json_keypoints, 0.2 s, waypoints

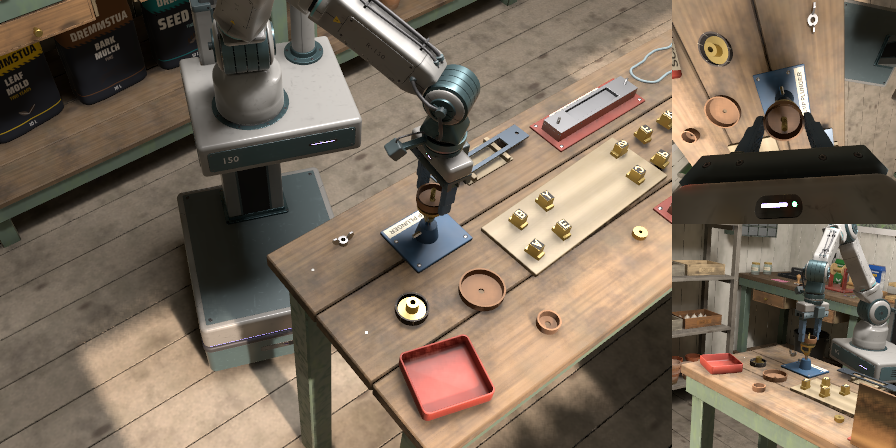R 503 243 939, 0 -1 -100, -97 -24 0, 55. Camera 1253 -134 1890, -60 16 -78, 26 97 0
{"arm": {"points": [502.9, 244.7, 1059.5, 539.9, 252.4, 939.5, 466.5, 234.5, 939.5]}}

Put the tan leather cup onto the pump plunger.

{"arm": {"points": [502.9, 244.8, 1049.3, 538.8, 252.3, 929.4, 467.7, 234.9, 929.3]}}
